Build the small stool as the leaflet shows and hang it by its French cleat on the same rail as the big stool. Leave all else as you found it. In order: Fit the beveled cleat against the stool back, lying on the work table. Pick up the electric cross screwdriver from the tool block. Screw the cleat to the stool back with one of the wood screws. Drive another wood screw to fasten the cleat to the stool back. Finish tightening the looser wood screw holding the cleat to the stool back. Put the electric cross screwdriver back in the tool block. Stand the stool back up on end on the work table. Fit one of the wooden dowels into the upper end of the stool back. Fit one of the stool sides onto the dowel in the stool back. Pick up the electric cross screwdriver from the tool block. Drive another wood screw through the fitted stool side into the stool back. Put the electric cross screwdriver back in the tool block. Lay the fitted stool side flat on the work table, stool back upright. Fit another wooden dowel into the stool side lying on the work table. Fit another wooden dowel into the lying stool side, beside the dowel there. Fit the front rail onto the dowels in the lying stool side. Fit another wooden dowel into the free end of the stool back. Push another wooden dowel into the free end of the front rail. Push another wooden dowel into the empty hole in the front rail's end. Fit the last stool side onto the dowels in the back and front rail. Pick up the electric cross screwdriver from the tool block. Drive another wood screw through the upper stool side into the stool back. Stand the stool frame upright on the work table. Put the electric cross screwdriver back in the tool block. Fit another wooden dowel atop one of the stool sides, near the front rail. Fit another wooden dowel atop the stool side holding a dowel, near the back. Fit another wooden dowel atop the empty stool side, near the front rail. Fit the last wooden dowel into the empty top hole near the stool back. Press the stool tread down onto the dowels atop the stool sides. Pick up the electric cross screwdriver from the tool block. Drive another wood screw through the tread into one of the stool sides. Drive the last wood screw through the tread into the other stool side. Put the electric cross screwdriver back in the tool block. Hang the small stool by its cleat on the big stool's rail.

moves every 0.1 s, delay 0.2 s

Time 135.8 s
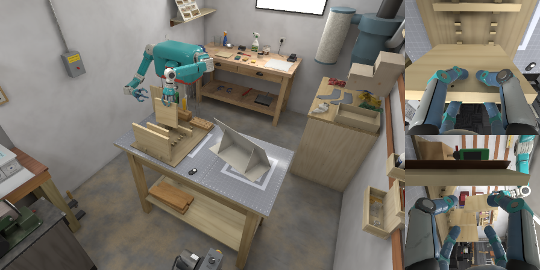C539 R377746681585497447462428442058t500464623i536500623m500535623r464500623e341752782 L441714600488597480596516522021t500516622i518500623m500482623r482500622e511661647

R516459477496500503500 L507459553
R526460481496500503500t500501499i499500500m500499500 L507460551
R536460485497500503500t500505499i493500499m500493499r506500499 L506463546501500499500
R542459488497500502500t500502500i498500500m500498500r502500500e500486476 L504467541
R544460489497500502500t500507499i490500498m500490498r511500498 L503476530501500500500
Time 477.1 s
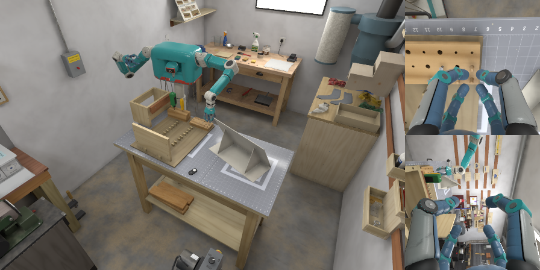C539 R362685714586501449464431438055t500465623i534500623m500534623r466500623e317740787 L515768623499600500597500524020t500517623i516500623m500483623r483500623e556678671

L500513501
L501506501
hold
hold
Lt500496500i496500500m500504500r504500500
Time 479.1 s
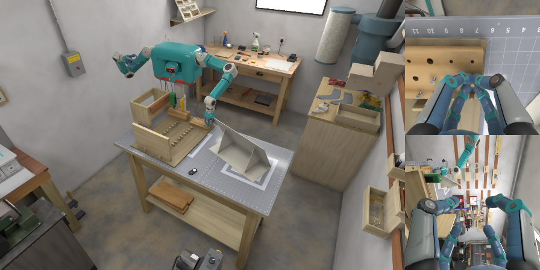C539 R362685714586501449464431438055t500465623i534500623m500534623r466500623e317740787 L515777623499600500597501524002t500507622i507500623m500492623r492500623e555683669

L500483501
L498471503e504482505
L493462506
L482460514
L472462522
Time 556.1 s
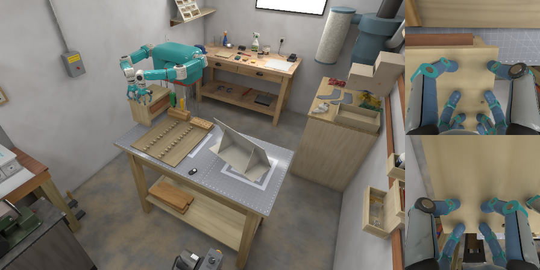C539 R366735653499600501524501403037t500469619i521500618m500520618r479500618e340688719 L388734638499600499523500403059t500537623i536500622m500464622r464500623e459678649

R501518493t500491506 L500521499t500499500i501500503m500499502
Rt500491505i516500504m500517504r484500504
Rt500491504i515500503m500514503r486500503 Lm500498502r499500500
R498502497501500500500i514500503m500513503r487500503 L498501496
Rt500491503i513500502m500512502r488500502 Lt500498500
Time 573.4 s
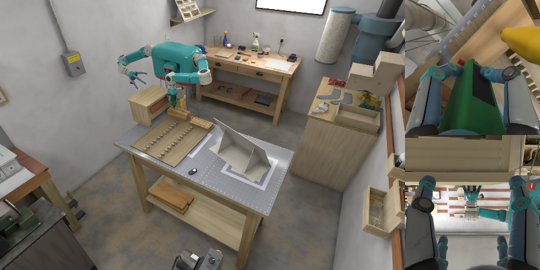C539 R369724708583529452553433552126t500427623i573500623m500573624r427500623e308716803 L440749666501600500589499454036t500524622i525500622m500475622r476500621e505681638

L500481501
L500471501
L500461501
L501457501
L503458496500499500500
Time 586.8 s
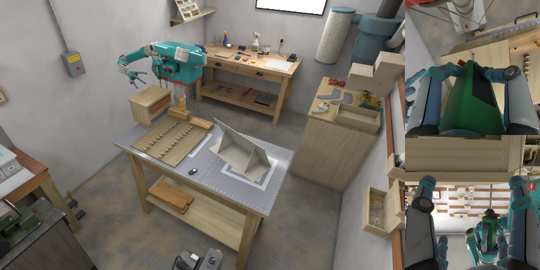C539 R369724708583529452553433552126t500427623i573500623m500573624r427500623e308716803 L410704702501600500600499498036t500524621i525500621m500475621r476500621e464647655

hold
hold
hold
hold
hold
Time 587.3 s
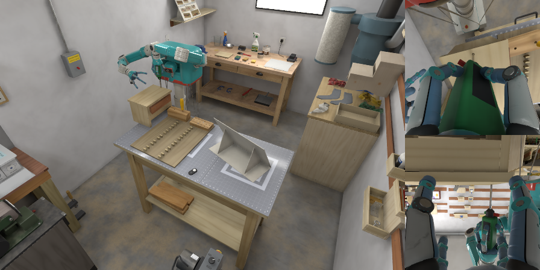C539 R369724708583529452553433552126t500427623i573500623m500573624r427500623e308716803 L410704702501600501600499498036t500524621i525500621m500475621r476500621e464647655

hold
hold
hold
hold
hold
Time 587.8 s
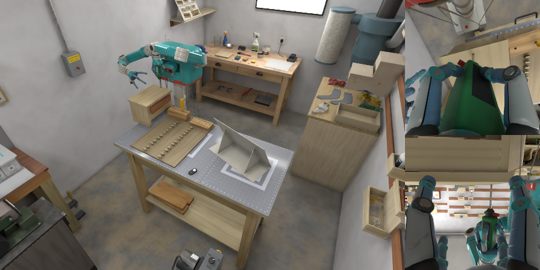C539 R369724708583529452553433552126t500427623i573500623m500573624r427500623e308716803 L410703702501600501600499498036t500524621i525500621m500475621r476500621e464647655

hold
hold
hold
hold
hold
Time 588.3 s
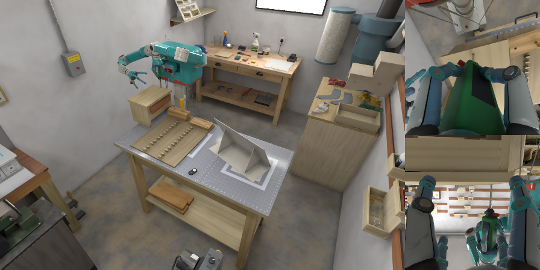C539 R369724708583529452553433552126t500427623i573500623m500573624r427500623e308716803 L410703702501600501600499498036t500524621i525500621m500475621r476500621e464647655

hold
hold
hold
hold
hold
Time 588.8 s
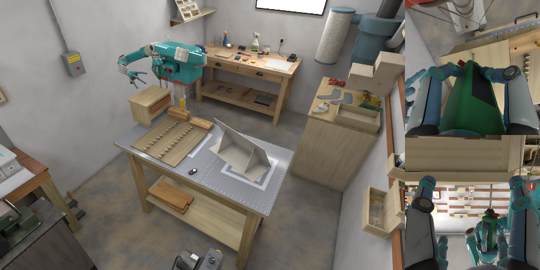C539 R369724708583529452553433552126t500427623i573500623m500573624r427500623e308716803 L410703702501600501600499498036t500524621i525500622m500475621r476500621e464647655

hold
L501510500
hold
hold
hold
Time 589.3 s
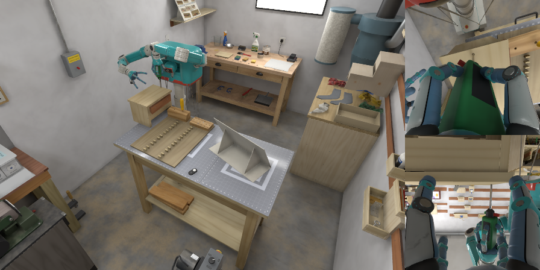C539 R369724708583529452553433552126t500427623i573500623m500573624r427500623e308716803 L410704702501600501600499498036t500524621i525500622m500475621r476500621e464647655

hold
hold
hold
hold
L502509500
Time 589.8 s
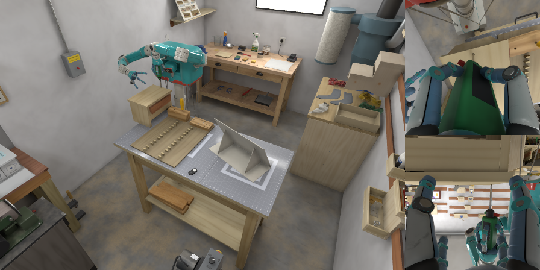C539 R369724708583529452553433552126t500427623i573500623m500573624r427500623e308716803 L410704702501600501600499498036t500524621i525500622m500475621r476500621e464647655

hold
hold
L501509500
hold
hold
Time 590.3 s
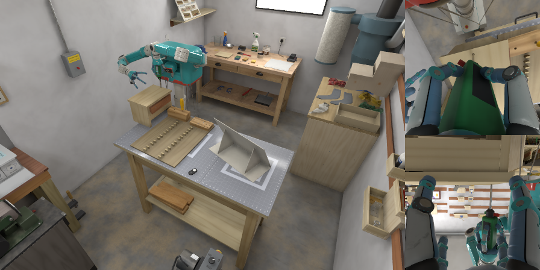C539 R369724708583529452553433552126t500427623i573500623m500573624r427500623e308716803 L410704702501600501600499498036t500524621i525500621m500475621r476500621e464647655

L501510500
L501511500
L501510500
hold
L501510500
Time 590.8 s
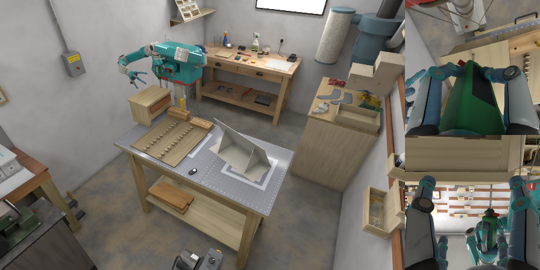C539 R369724708583529452553433552126t500427623i573500623m500573624r427500623e308716803 L410704702501600501600499499036t500524621i525500621m500475621r476500621e464647655

hold
hold
hold
L501509500
hold
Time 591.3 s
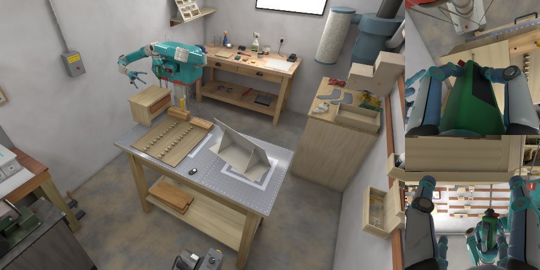C539 R369724708583529452553433552126t500427623i573500623m500573624r427500623e308716803 L410704702501600501600499499036t500524621i525500621m500475621r476500621e464647655

hold
hold
hold
hold
hold
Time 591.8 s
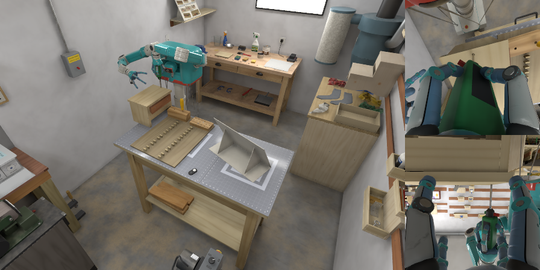C539 R369724708583529452553433552126t500427623i573500623m500573624r427500623e308716803 L410703702501600501600499498036t500524621i525500621m500475621r476500621e464647655

hold
hold
hold
hold
hold
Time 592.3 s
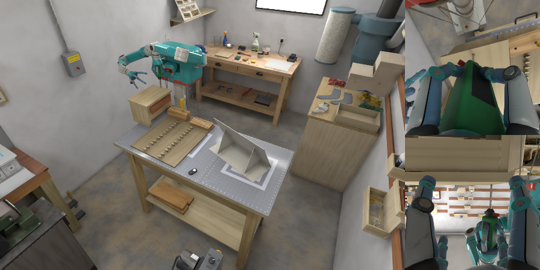C539 R369724708583529452553433552126t500427623i573500623m500573624r427500623e308716803 L410703702501600501600499498036t500524621i525500621m500475621r476500621e464647655

hold
hold
hold
hold
hold
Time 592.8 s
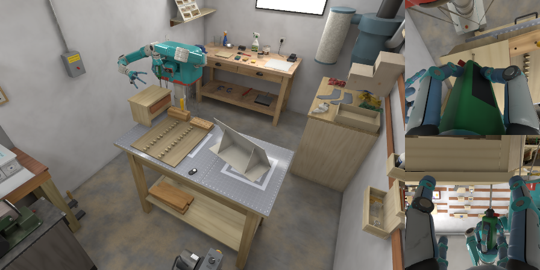C539 R369724708583529452553433552126t500427623i573500623m500573624r427500623e308716803 L410703702501600501600499498036t500524621i525500622m500475621r476500621e464647655

hold
hold
hold
hold
hold
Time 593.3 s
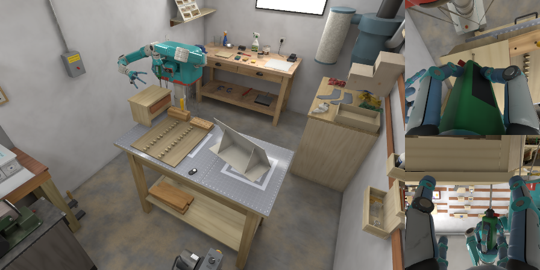C539 R369724708583529452553433552126t500427623i573500623m500573624r427500623e308716803 L410704702501600501600499498036t500524621i525500622m500475621r476500621e464647655

hold
hold
hold
hold
hold
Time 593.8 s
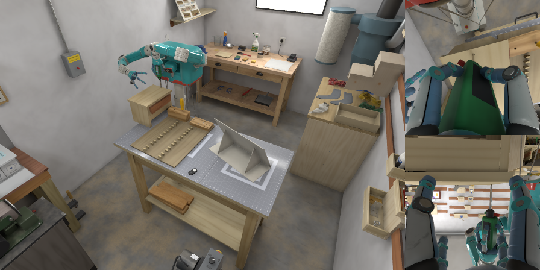C539 R369724708583529452553433552126t500427623i573500623m500573624r427500623e308716803 L410704702501600501600499498036t500524621i525500621m500475621r476500621e464647655

hold
L501501500
L502492499
L505481497
L511470493
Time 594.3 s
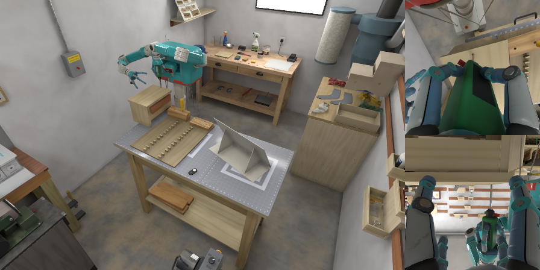C539 R369724708583529452553433552126t500427623i573500623m500573624r427500623e308716803 L410703702502600501600498498036t500524621i525500622m500475621r476500621e464647655

L525475483
L538486472
L545494465
L548498463500500500500e561506485
L548498464
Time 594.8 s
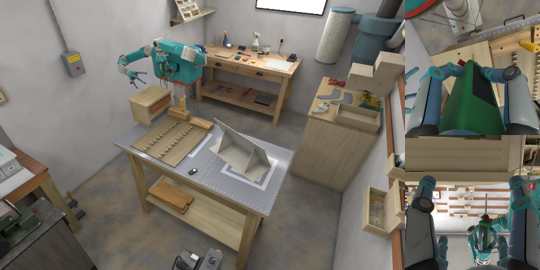C539 R369724708583529452553433552126t500427623i573500623m500573624r427500623e308716803 L422694692502600501600498497036t500524621i525500622m500475621r476500621e477645650

L549498464499500500500
L549498464
L549498463
L548498463500500500500
L548499464
